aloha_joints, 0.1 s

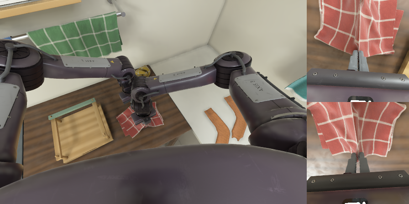R joints 74 14 -104 98 -73 -21 151, 371 5 867, 5 2 -100, 38 -93 0, 7. L joints 90 12 -123 80 -57 8 2, 484 53 867, -5 -2 -100, -38 92 0, 2. Torso joints 812. Base. Head -8 60. Camera 123 -9 1506, 49 -7 -87, -14 -99 0
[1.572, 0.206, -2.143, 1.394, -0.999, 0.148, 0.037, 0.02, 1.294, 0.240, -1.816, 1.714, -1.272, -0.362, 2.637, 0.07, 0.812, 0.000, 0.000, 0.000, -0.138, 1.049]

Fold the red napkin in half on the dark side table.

[1.568, 0.205, -2.145, 1.391, -0.997, 0.147, 0.035, 0.03, 1.291, 0.241, -1.816, 1.712, -1.271, -0.363, 2.635, 0.05, 0.812, 0.000, 0.000, 0.000, -0.138, 1.049]
